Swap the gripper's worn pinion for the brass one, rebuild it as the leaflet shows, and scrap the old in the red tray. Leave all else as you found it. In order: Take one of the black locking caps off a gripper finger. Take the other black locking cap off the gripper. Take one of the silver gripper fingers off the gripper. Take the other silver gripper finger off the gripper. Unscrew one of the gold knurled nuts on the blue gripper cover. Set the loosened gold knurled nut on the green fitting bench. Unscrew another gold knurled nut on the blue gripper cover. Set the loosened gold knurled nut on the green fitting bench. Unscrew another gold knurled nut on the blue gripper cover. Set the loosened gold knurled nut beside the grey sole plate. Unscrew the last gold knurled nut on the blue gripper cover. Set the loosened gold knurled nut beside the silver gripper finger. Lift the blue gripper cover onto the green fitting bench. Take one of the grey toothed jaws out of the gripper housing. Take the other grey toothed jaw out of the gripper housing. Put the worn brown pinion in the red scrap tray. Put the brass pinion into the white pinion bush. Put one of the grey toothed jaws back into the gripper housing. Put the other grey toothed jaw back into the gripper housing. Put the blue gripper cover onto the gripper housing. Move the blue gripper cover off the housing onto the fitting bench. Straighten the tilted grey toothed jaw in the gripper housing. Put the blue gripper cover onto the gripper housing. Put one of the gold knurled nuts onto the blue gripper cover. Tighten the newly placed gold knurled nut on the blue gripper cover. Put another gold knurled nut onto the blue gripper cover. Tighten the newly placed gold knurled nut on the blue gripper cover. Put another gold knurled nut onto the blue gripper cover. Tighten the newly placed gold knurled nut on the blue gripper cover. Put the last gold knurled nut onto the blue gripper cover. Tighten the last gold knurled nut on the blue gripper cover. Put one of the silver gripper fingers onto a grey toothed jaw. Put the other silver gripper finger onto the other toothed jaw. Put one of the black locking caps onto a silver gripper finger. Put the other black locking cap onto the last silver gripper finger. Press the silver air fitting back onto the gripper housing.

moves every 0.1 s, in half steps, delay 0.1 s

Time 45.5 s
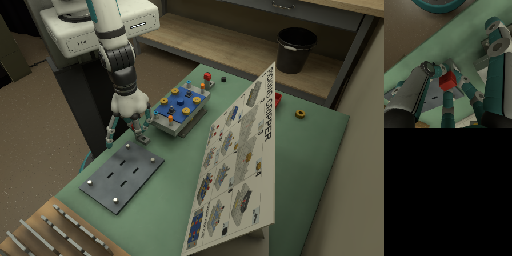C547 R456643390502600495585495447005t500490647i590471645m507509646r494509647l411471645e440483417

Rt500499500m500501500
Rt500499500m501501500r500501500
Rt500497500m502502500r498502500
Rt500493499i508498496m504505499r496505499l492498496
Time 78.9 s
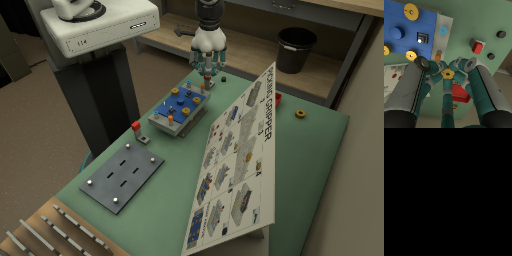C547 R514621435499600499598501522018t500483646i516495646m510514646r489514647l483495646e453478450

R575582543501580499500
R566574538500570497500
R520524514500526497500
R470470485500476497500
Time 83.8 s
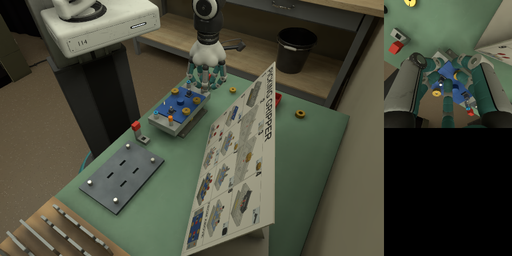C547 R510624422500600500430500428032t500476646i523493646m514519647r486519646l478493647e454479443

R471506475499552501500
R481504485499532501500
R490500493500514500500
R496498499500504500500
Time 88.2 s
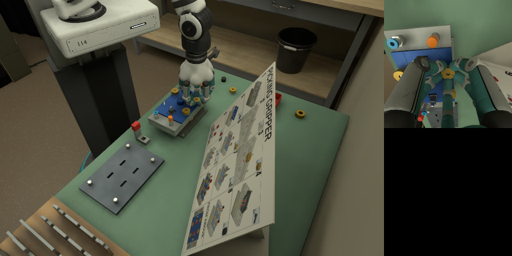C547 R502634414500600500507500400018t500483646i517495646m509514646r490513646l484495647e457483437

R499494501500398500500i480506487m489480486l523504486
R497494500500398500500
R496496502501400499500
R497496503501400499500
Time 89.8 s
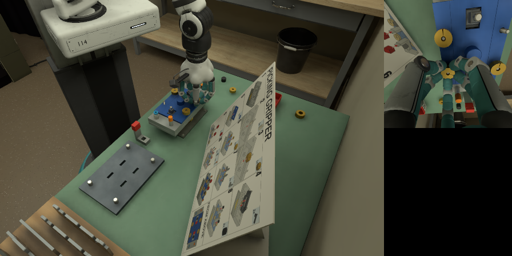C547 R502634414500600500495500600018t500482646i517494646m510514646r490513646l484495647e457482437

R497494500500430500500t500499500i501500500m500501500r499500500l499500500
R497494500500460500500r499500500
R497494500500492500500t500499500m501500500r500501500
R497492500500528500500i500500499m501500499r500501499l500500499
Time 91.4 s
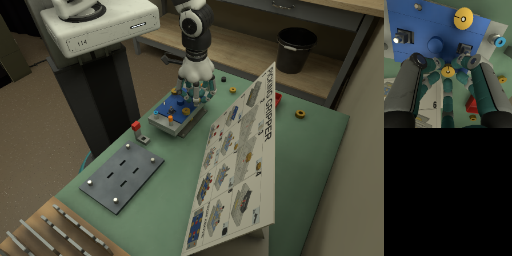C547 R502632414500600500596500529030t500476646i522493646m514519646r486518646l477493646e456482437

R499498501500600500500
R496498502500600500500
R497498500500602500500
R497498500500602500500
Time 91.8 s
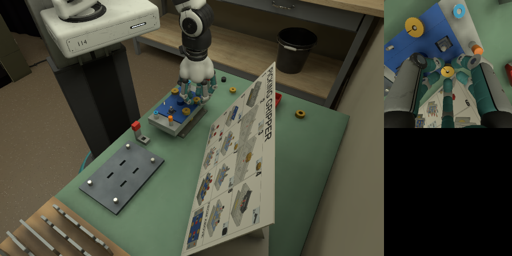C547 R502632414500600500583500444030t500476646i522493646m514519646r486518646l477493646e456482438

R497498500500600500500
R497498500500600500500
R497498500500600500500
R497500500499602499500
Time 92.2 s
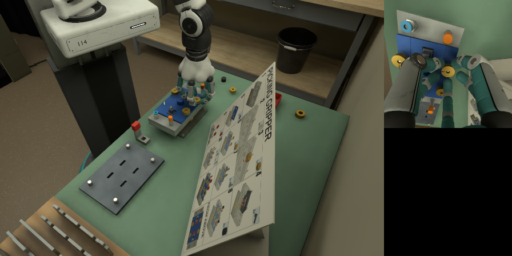C547 R502632414500600500520500402030t500476646i522493646m514519646r486518646l477493646e456482438

R497500500499602499500
R496500502500600500500
R497502500500600500500
R499504501500598500500t500501500i499500500m499500500r501500500l501500500
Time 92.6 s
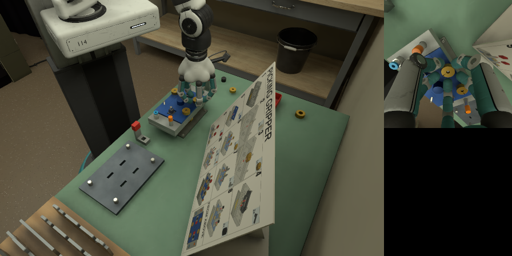C547 R502632414500600500445500416030t500476646i522493646m514519646r486518646l478493646e456482438

R497504503500588500500t500504500i496501500m497497500r503497500l503500500
R497500500499572499500l504501500
R497498500499540499500t500504500i496502500m498497500r502497500l504501500
R497498500500512500500t500504500i495502500m498496500r502496500l504501500
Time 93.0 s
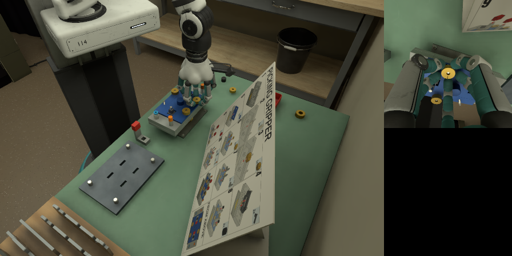C547 R502633414500600500405500468025t500479646i520493647m512517646r488517646l480494646e457482437

Rt500504500i498501500m498496500r502496500l504501500
Rt500499500i500500499m499498500r499500500l500499500
R497498500500496500500t500506497i491503495m495494496r505493495l508502496
R497500500500470500500t500512493i483506490m490487490r510486490l516505490
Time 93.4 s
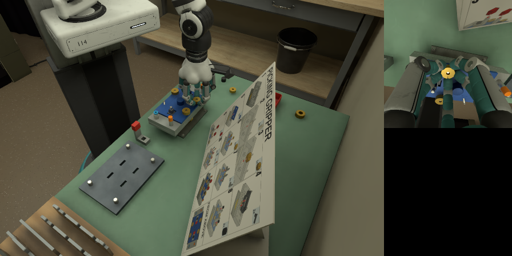C547 R502633414500600500404500473022t500481647i518494647m511515647r489515647l482494647e457482437

R497498500501440499500t500517490i477508486m487482486r514482486l521507486
R499498501501418499500i478506487
R497498500499406499500l520508487
R497496500499400499500t500514492i479504487m489483487
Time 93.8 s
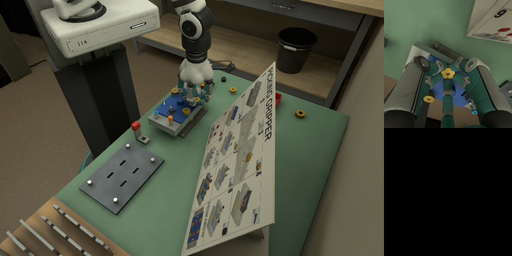C547 R502633414500600500422500438018t500483646i517496646m509514646r490514646l484494645e457482437

R497496500500398500500m490483488
R497496500500400500500
R499496501500400500500
R497496500500398500500i478504487l519509488
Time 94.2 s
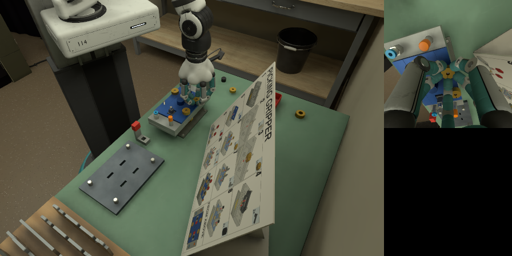C547 R502633414500600500488500401018t500483646i517496646m510514646r490514646l484494645e457482437

R497496500500398500500
R497496500500400500500
R497496500500400500500
R497496500500398500500
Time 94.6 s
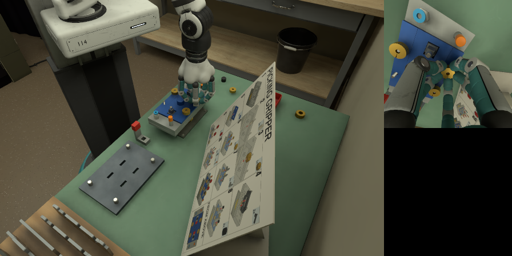C547 R502633414500600500561500421018t500483646i517495646m510514646r490514646l484495646e457482437

R497496500500398500500
R497496500500400500500
R497496500500400500500
R497496500500398500500
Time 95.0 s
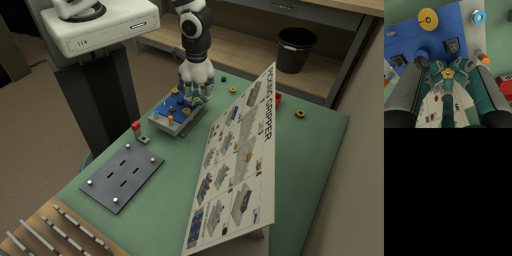C547 R502633414500600500599500486018t500483646i517495646m510514646r490514646l484495646e457482437

R496496502500398500500i478503487
R496496502500398500500
R497496500500398500500
R497496500500400500500
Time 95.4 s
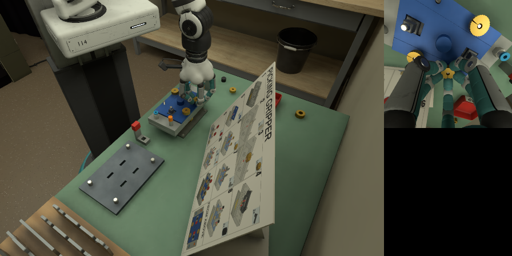C547 R502633414500600500580500560018t500483646i517495646m510514646r490514646l483495646e457482437

R497496500500400500500
R497496500500398500500
R497496500500398500500
R497496500499402499500t500511494i483503491m491487491r509486491l515507491
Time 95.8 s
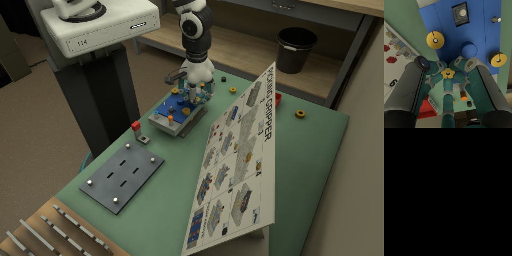C547 R502633414499600500514500599018t500483646i517495646m510514646r490514646l484495646e457482437

R497496500500412497500t500504498i494501497m497495497r503495497l505502497
R497496500500428500500t500499500i501500500m501500500r500501500l499500500
R497496500500460500500r500501500
R497496500500492500500t500499500m501500500
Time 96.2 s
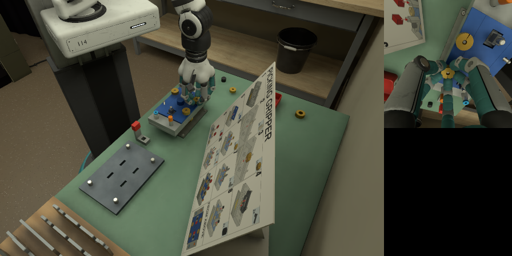C547 R502633414500600500450500586021t500482646i518495647m510515646r489515646l482494646e457482437

R497494500500528500500i500499499m500500499r500501499l500500499
R497492500500560500500t500498499i502498499m501502499r499502499l498500499
R497492500500582500500t500497499m501502499l498499499
R496494502500594500500t500498500i502499500l498499500
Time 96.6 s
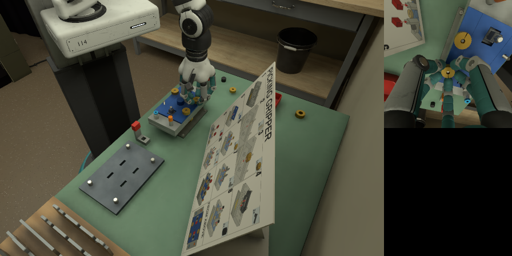C547 R502632414500600500466500594024t500480646i519494646m512516646r489517646l481494646e456482438

R497498503500600500500i502500501m501502501r499501501
R499498501500602500500t500499501i502500501r499501501l498499501
R497498500500602500500m501501501r499501501
R497498500500600500500
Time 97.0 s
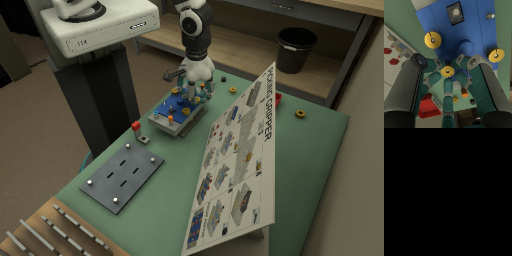C547 R502632414500600500540500592028t500478646i521493646m513518646r487518646l479493646e456481438

R497498500500600500500m501501500
R497498500500602500500t500499500
R497498500500602500500
R497498500500600500500
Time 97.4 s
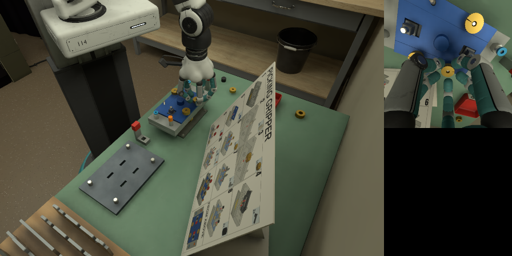C547 R502632414500600500589500546029t500477646i522493647m514519646r487519646l478493646e456481438

R497498500500600500500
R497498500500602500500
R497498500500602500500
R497500500500600500500
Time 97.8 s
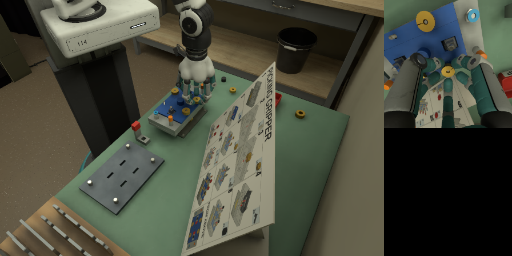C547 R502632414500600500592500461030t500476646i522493647m514519646r487519646l478493646e456481438

R499500501500600500500
R499498501499600499500
R497496500499600499500
R496498502500602500500
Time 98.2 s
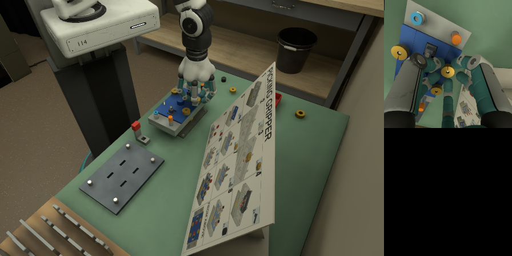C547 R502632414500600500547500412030t500476646i522493647m514519646r487519646l478493646e456482438

R497500500500602500500
R497500500500600500500
R497500500500600500500
R497502500500602500500
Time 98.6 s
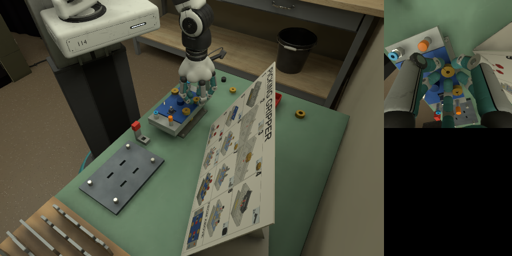C547 R502632414500600500472500404030t500476646i522493647m514519646r487519646l478493646e456482438

R497502500499600499500t500501500i498500500m499499500r500499500l501500500
R496502502499588499500t500505500i495501500m498497500r502496500l504501500
R497502503500570500500
R499500501500540500500t500505500i495502500m498497500r503496500
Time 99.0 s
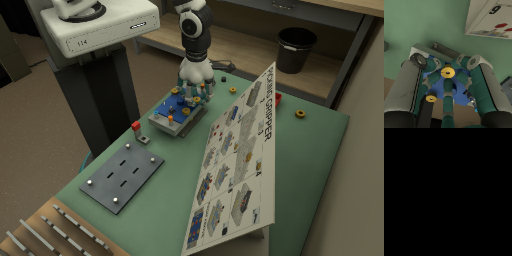C547 R502633414500600500410500457028t500478646i521493647m513518646r487518646l479493646e456482437

Rt500505500i500501500m497496500r503496500l504501500
Rt500501500r501500500l504501500
Ri498501499m500499500r501499499l500500501
R497498500500496500500t500507496i489504494m495493495r506492494l507502495
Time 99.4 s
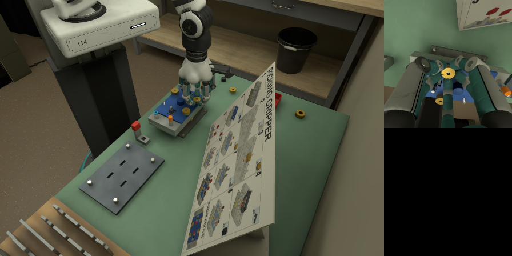C547 R502633414500600500404500474022t500482647i519494647m512516647r489515647l482494647e457482437

R497498500500470500500t500513493i481506489m490486490r511485490l515505490
R497498500501440499500t500517490i476508485m486482486r514481486l521507486
R497498500501418499500m488482487
R497498500500406500500i478507487
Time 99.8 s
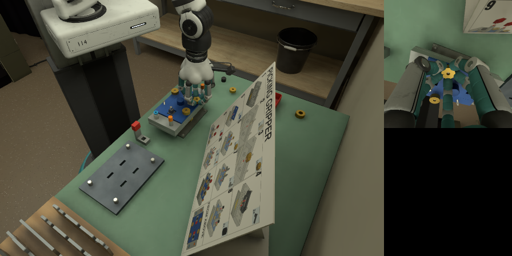C547 R502633414500600500412500452019t500483646i517494646m510515646r490514646l484495645e457482437

R497496500500400500500
R497496500500400500500l520505488
R497498500500400500500
R497498500500398500500
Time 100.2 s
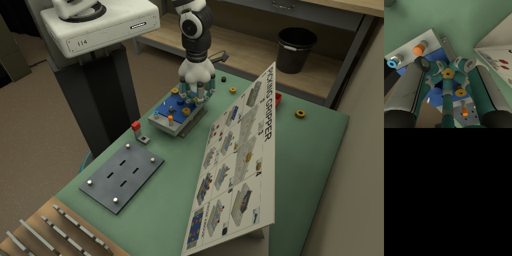C547 R502633414500600500469500405019t500483646i516494646m510515646r490514646l484495645e457482437

R497496500501398499500
R497498500501398499500
R497498500500400500500
R499498501500400500500
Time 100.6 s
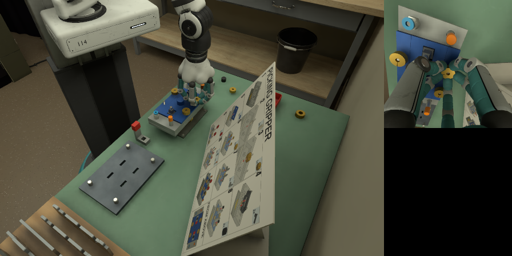C547 R502633414500600500545500411018t500483646i516494646m510515646r490514646l484495645e457482437

R499498501500398500500m490482488
R497498500500398500500
R497498500500398500500
R497498500500400500500
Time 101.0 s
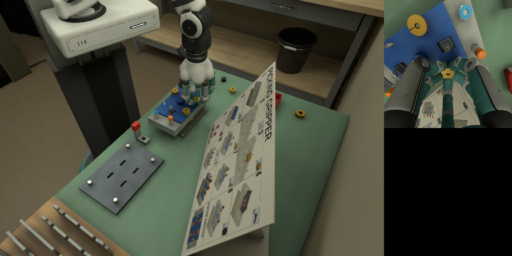C547 R502633414500600500595500468019t500483646i516494646m510515646r489514646l483495646e457482437

R497498500500400500500
R499498501500398500500
R499498501500398500500
R497498500499400499500
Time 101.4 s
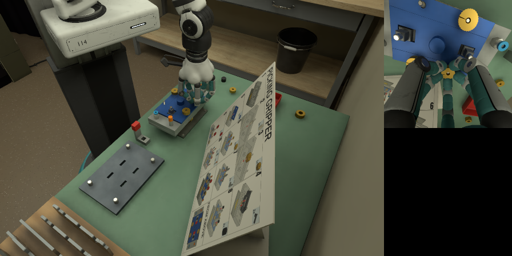C547 R502633414499600500590501544018t500483646i516494646m510515646r489514646l483495646e457482437

R496498502500400497500
R497498500500398500500
R497498500500398500500
R497498503500398500500
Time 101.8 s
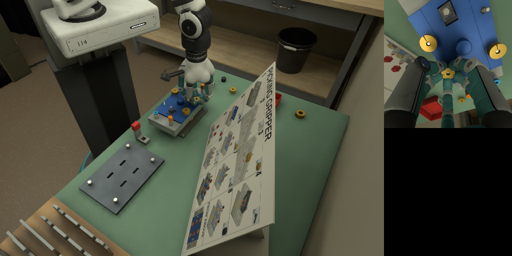C547 R502633414500600500533500594019t500483646i516494646m510515646r489514646l484495646e457482437

R497498500500402500500t500512494i483505490m493486491r511487491l516504491
R497498500500414500500t500504498i494502497m497495497r504495497l506501497
R496498502500430500500t500499500i501500500m500501500r499500500l499500500
R497498500500458500500
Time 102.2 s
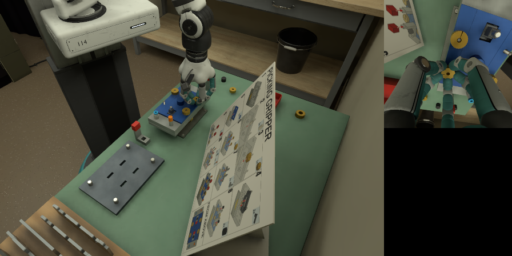C547 R502633414500600500462500592019t500482646i517494647m511515646r489514646l483495646e457482437

R497496500500490500500t500500499m500501500r500501500
R497494500501528499500t500500499i500500499m501500499l500500499
R497492500501560499500t500497499i502499499m502502499r499503499l498499499
R497494500500582500500i503499500l497499500
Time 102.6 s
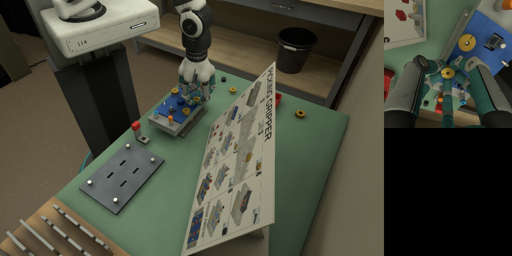C547 R502633414500600500453500588023t500481646i518494647m511517646r488515647l481494646e456482437

R497496503499594501500i503499500r498502499l497499500
R499496501500600500500i503499500l499500500
R497498500500602500500t500499501m501500501r499501501l499500501
R497498500500602500500i501500500m501500501r500501501
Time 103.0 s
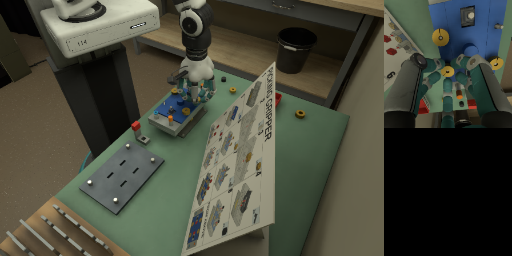C547 R502632414500600500511500599028t500478646i521493646m513518645r487517646l479493646e456481438

R497498500500600500500t500499501
R497498500500600500500
R497498500500602500500
R497498500500602500500
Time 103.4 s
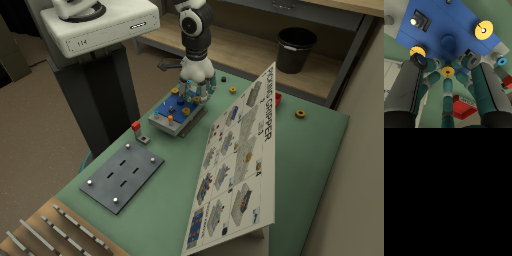C547 R502632414500600500578500563030t500477647i522493646m514519646r486519647l478493647e456481438

R497498500500600500500
R497498500500600500500
R499498501500602500500
R499500501500602500500
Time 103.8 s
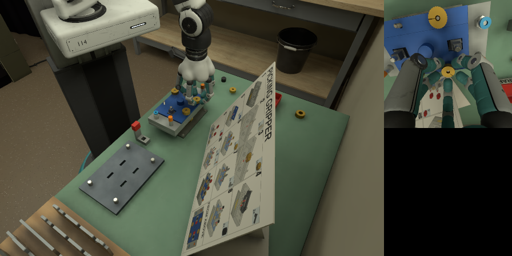C547 R502632414500600500598500480030t500477647i522493646m514519646r486519647l478493647e456481438

R497500500500600500500
R497498500500600500500
R497498500500602500500
R497498500500602500500
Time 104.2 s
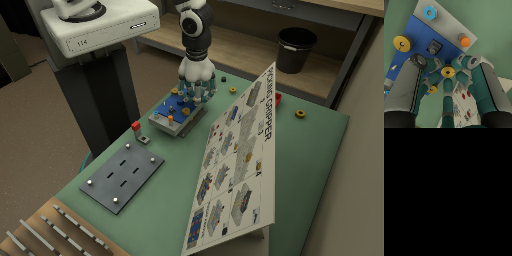C547 R502632414499600500556501417030t500477647i522493646m514519646r486519647l478493647e456482438

R497498500500600500500
R497498500499600499500
R497500500499600499500
R496500502500600500500
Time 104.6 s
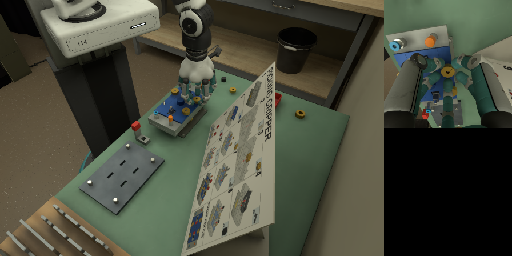C547 R502632414500600500481500402030t500477647i522493646m514519646r486519647l478493647e456482438

R497502500500602500500
R497504500500600500500t500502500i499500500m499499500r501499500l502500500
R497502500500588500500t500505500i496501500m497497500r503496500l505501500
R499500501500570500500t500505500
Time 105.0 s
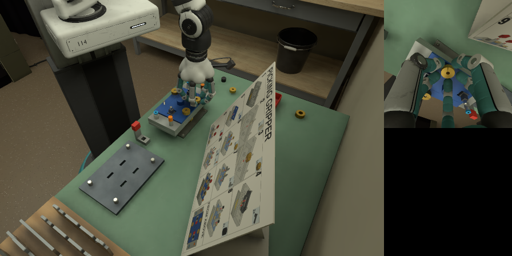C547 R502633414500600500418500443030t500477647i522493646m513518646r486519647l478493647e456482437

R499500501500540500500t500505500i496502500m497496500r503496500l505502500
Rt500505500i496502500m498496500r503496500l505502500
R497498500t500500499i495502500m501500500r500499500l501500500
R497498500499500499500t500504497i495502497m497495497r504494496l506502496
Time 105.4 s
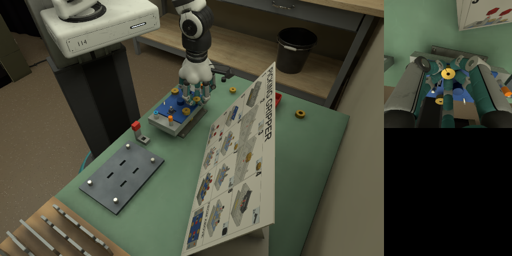C547 R502633414500600500404500474022t500482647i519494647m511516647r489516647l482495647e457482437

Rt500510494i487504492m491488492r509487491l515504491
Rt500516491i480506486m487482487r513481486l522507486
R497498500500494500500t500514493i482506489m488485489r511483488l519506488
R497498500500470500500
